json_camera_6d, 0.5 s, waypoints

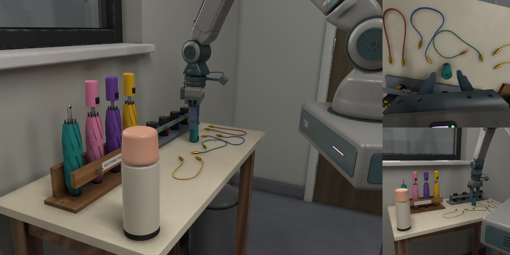R 9 -14 1087, -3 96 29, -16 29 -94, 52. Base. Camera 1062, 2 -96 -29
{"arm": {"position": [0.009, -0.014, 1.087], "rotation": [0.986, 0.076, -0.147, -0.163, 0.286, -0.944], "gripper": 0.052}, "base": [0.000, 0.000, 0.000]}

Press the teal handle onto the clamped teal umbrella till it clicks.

{"arm": {"position": [0.009, 0.015, 1.096], "rotation": [0.986, 0.078, -0.147, -0.164, 0.286, -0.944], "gripper": 0.052}, "base": [0.000, 0.000, 0.001]}
